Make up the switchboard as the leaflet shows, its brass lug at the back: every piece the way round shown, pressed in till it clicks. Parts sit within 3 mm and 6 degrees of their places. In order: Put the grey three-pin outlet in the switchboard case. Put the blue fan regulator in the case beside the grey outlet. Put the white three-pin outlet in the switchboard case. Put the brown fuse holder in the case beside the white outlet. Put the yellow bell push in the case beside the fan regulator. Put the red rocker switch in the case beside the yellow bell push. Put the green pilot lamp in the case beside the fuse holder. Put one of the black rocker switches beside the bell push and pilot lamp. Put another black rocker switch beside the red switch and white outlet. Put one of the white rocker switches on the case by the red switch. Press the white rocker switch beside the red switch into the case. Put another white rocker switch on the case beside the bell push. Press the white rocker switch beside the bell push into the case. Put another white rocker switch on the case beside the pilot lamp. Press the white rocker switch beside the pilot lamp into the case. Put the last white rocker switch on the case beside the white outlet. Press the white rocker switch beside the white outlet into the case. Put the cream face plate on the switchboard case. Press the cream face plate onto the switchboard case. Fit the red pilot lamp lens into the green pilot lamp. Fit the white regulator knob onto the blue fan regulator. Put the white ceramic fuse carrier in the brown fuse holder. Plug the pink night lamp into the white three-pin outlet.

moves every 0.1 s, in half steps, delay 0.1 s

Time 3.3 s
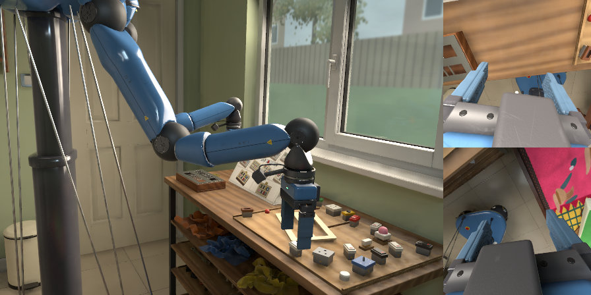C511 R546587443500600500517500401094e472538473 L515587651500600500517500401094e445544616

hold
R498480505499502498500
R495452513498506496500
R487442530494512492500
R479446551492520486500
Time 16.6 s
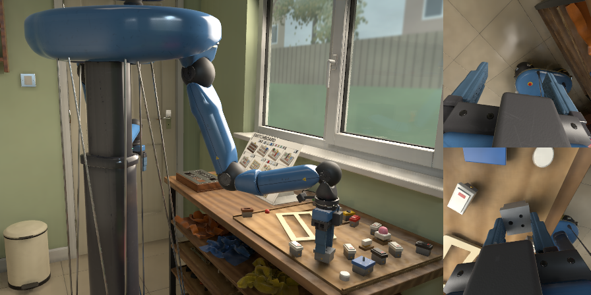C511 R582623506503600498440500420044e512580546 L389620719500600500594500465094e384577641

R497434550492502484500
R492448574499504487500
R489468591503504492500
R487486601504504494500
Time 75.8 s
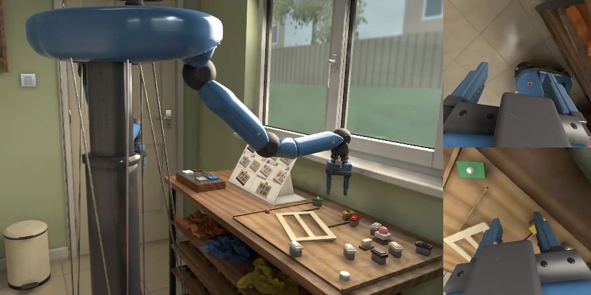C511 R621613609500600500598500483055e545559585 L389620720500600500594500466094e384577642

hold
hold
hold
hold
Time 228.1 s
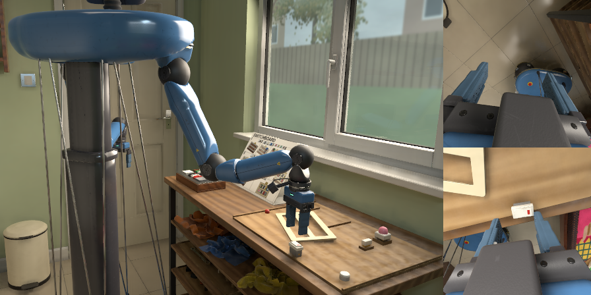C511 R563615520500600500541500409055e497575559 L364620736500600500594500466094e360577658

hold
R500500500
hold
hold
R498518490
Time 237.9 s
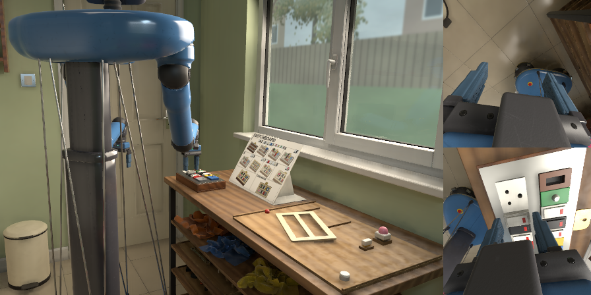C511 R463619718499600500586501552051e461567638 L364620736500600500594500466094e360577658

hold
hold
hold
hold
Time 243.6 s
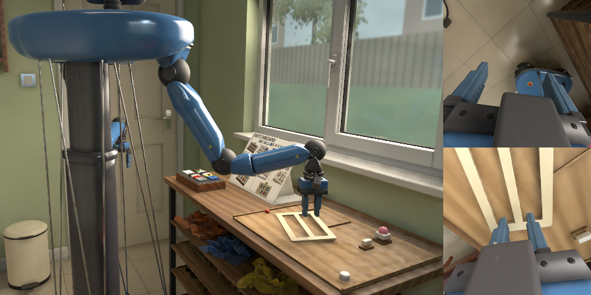C511 R583618555501600500600499508032e505573572 L364620736500600500594500466094e360577658

R498542496
R499540498501500497500
R500536500
R500530500
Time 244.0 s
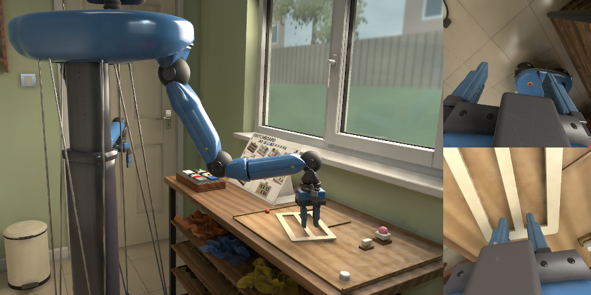C511 R582627554505600501600494508032e501575572 L364620736500600500594500466094e360577658

R500524500
R499514498
hold
R500500500
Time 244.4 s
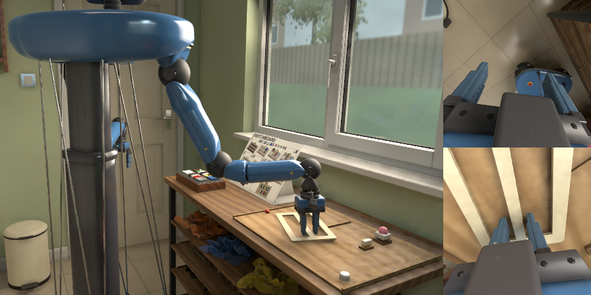C511 R582632554506600501600494508032e501576572 L364620736500600500594500466094e360577658

hold
R500498500500500500493
R500498500
hold
R500500500500500500493
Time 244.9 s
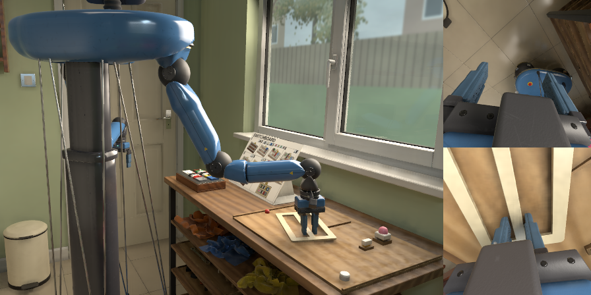C511 R582632554506600501600494508025e501576572 L364620736500600500594500466094e360577658

hold
R500500500500500500493
hold
R500500500500500500493
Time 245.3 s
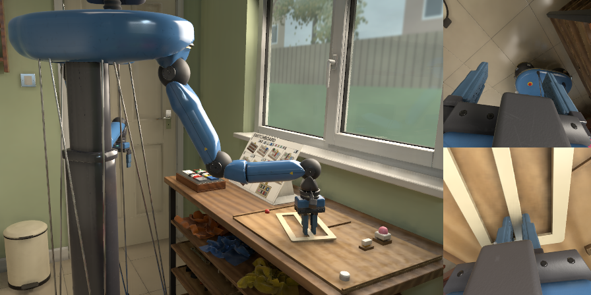C511 R582633554506600501600494508019e501576572 L364620736500600500594500466094e360577658

R500496500
R500474500498500496500
R499448503499498494500
R492432510500498496500
R481424522499498498500
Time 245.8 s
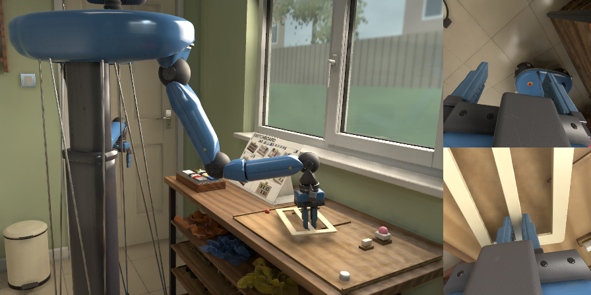C511 R582625555509600500599491509018e500576572 L365620736500600500594500466094e360577658

R467432539498496496500
R455446556500494496500
R445466572501494497500
R438482581501494497500
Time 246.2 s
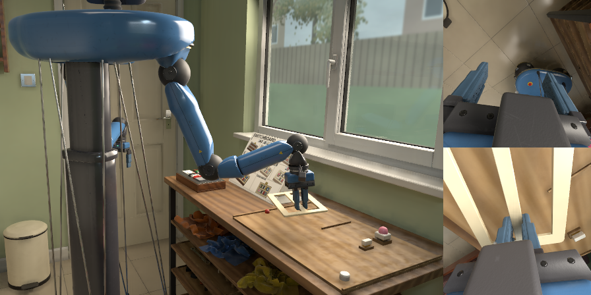C511 R574611565512599499599488512018e494579576 L364620736500600500594500466094e360577658

R435494585501492497500
R436498586503492497500
R435500589503492497500
R435500589504490498500
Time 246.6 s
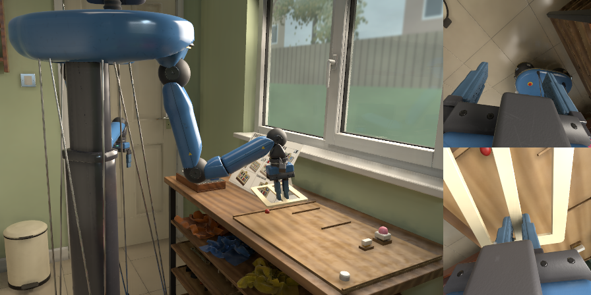C511 R560610583515599500597485518018e480584581 L364620736500600500594500466094e360577658

R438502590504490500500
R439502592504492500500
R439500592504492500500
R439500592505490502500
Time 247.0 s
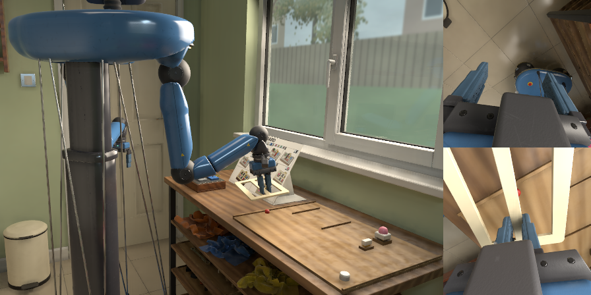C511 R546610603516599503596484524018e468586583 L364620736500600500594500466094e360577658

R439500592505490502500
R440500594505492502500
R440500594506492504500
R440502594506490504500
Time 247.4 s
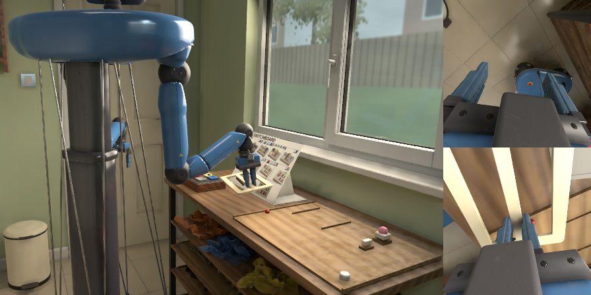C511 R533610624515599506594484529018e462586583 L364620736500600500594500466094e360577658

R441500593506490504500
R440500594504490505500
R440500594504492505500
R440500596505492506500
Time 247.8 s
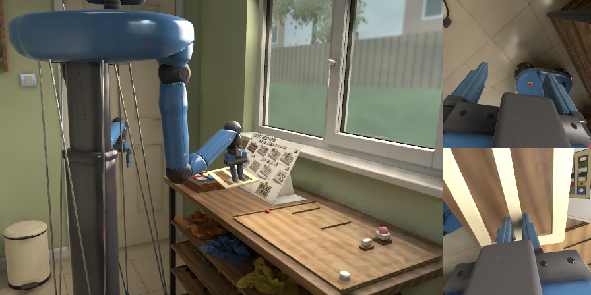C511 R520611644513599509592485536018e463586585 L364620736500600500594500466094e360577658

R440500596505490506500
R440500594503490505500
R441500593503492505500
R440498594503492505500
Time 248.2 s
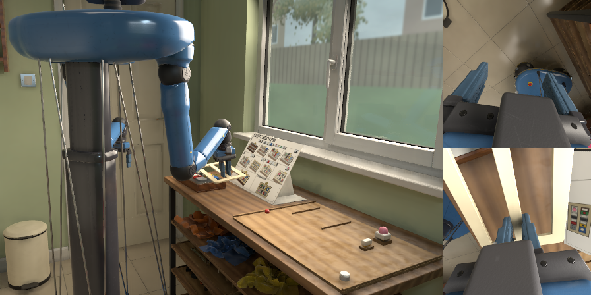C511 R507611664509599511590487542018e466585593 L364620736500600500594500466094e360577658

R439498592501490506500
R440500589498490505500
R443504586498492505500
R445510582496494506500
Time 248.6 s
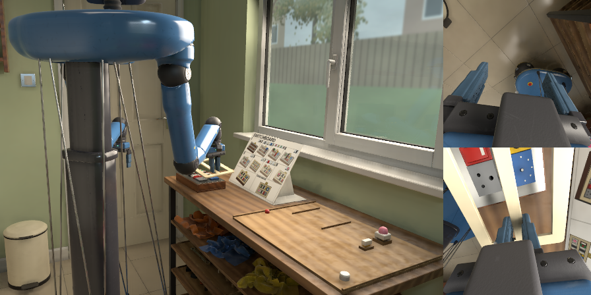C511 R494611684505599510587491548018e468583606 L364620736500600500594500466094e360577658

R453522570492494506500
R461532553489494505500
R477536531491496504500
R490536511493498503500
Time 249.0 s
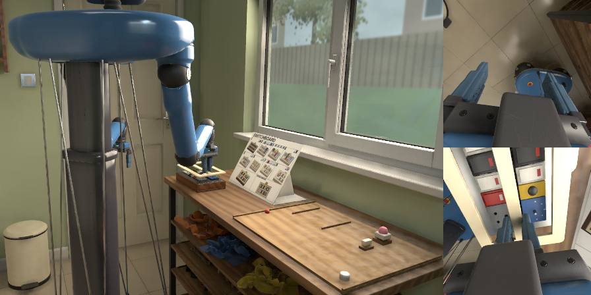C511 R484617697501600502585498552018e468578619 L364620736500600500594500466094e360577658

R498522501496500502500
hold
R500498500
hold
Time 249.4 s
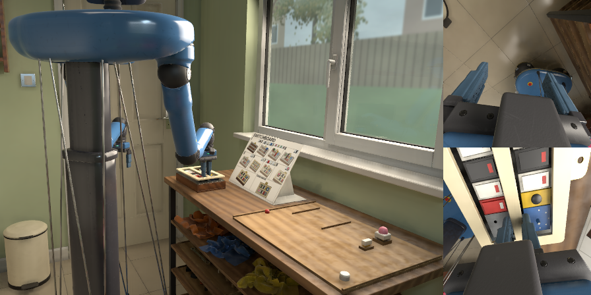C511 R484621698500600499585500552018e468577621 L364620736500600500594500466094e360577658

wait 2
R502502499
R503504501503502501500
R503506501
R502508499500500500500
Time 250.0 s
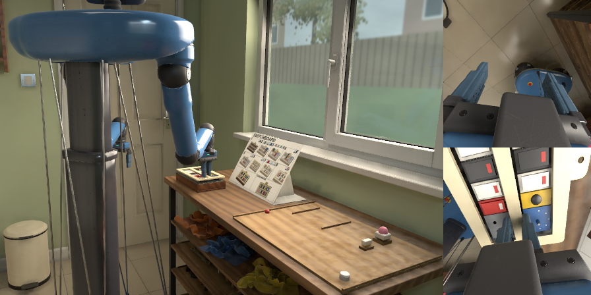C511 R484622698500600500586500551018e468577621 L364620736500600500594500466094e360577658

hold
hold
R498498501500500500500
hold
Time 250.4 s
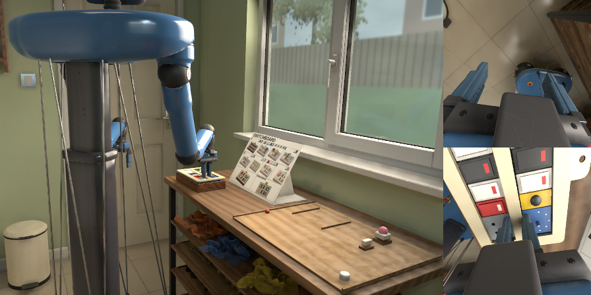C511 R484623698500600500586500551018e468577621 L364620736500600500594500466094e360577658

R500498500500500500514
R500498500500500500507
hold
hold
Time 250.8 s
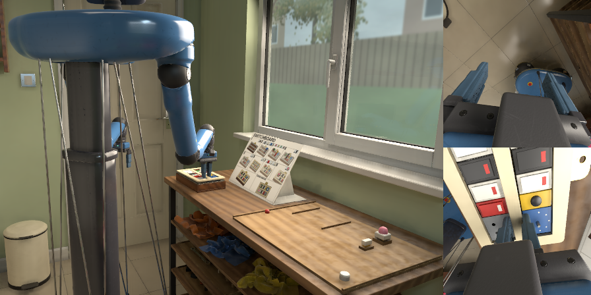C511 R484623698501600499586500551023e468577621 L364620736500600500594500466094e360577658

hold
R499488498
R499478498
R500474500501500502500
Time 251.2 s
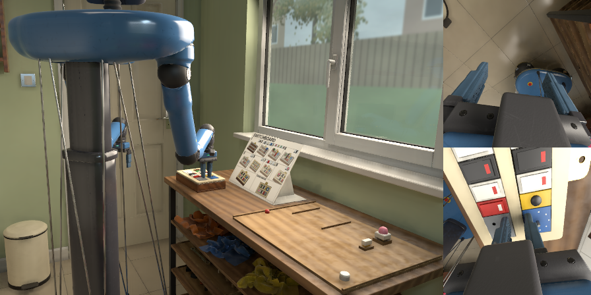C511 R484622698500600499586500551025e468577621 L364620736500600500594500466094e360577658

R500476500503500501500
R500484500
hold
hold
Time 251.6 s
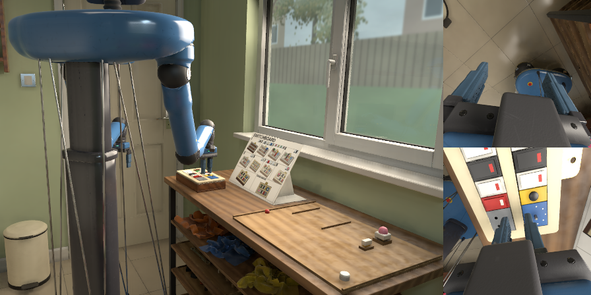C511 R484617698500600501586500551025e468577622 L364620736500600500594500466094e360577658

hold
R484500508500500500540
R467500515500500500540
R456498520498500501540
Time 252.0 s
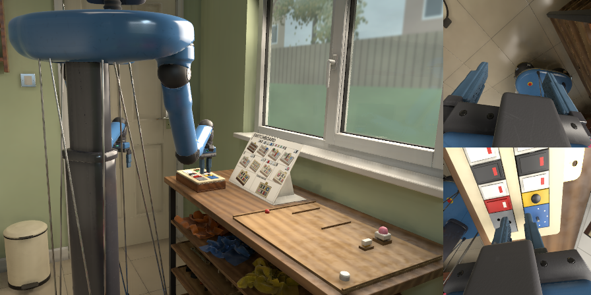C511 R481617699500600500586500551025e467576622 L364620736500600500594500466094e360577658

R453498522498500501540
R454498524500500500540
R455500523500500500528
R458504519
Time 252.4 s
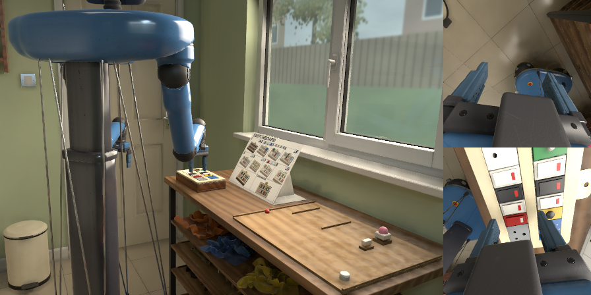C511 R471617704500600500586500551065e464574626 L364620736500600500594500466094e360577658

R464508517
R478516510
R493524503
R500524500
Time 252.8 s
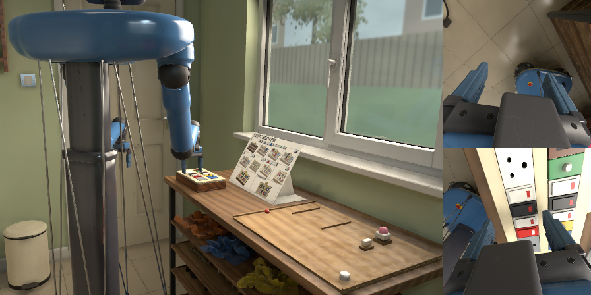C511 R465620707500600499586500551082e462573629 L364620736500600500594500466094e360577658

R500522500
R500520500
R499516498
R499514498
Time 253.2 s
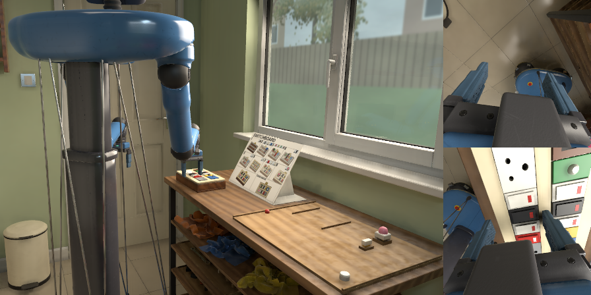C511 R465624708500600500586500551082e461573628 L364620736500600500594500466094e360577658

hold
hold
R499488498502500504500
R503464497503500503500
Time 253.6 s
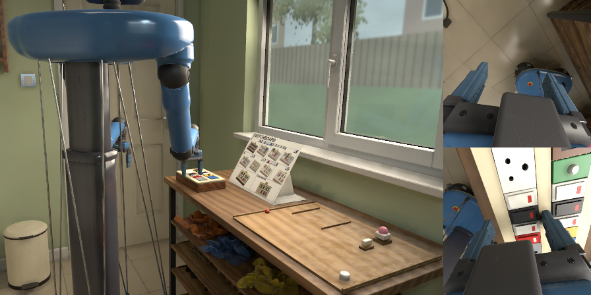C511 R465624707501600501586499551082e461573628 L364620736500600500594500466094e360577658

R519448480505500502500
R537452456504500500500
R554468436504500498500
R565482426504500498500
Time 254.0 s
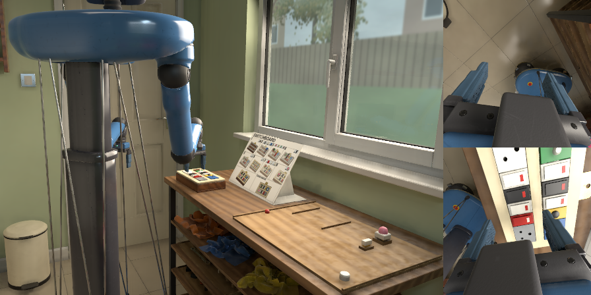C511 R471614702501600505586497551082e463576623 L364620736500600500594500466094e360577658

R572494421503500497500
R573500418505502496500
R572500416505502496500
R574500416502500495500
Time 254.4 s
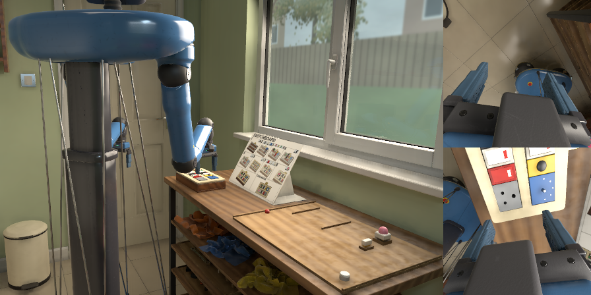C511 R486613684503600509586493550082e466582608 L364620736500600500594500466094e360577658

R574500416499500494500
R573500414
R573500414497502495500
R574500416497502495500
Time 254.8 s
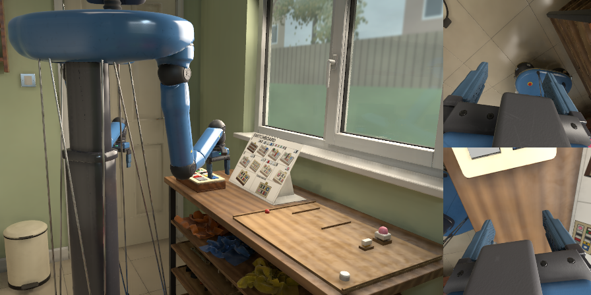C511 R502613665506599510586490550082e466585595 L364620736500600500594500466094e360577658

R574500416497502495500
R574500416497500495500
R575500413497500495500
R573500414496502495500
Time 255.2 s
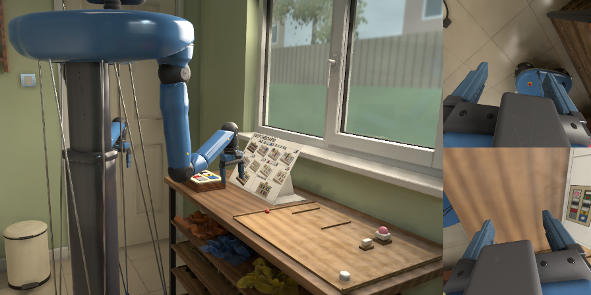C511 R518613647509599509586488550082e464586588 L364620736500600500594500466094e360577658

R574500416496502495500
R573500414
R571500415495502498500
R570500417
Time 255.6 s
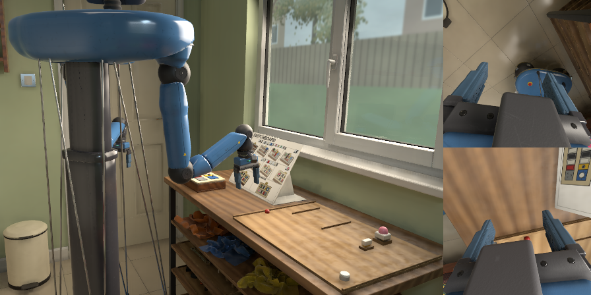C511 R534613628511599507586487549082e465586585 L364620736500600500594500466094e360577658

R567504421494500501500
R560508429495500503500
R547514443494500507500
R532520459495500509500
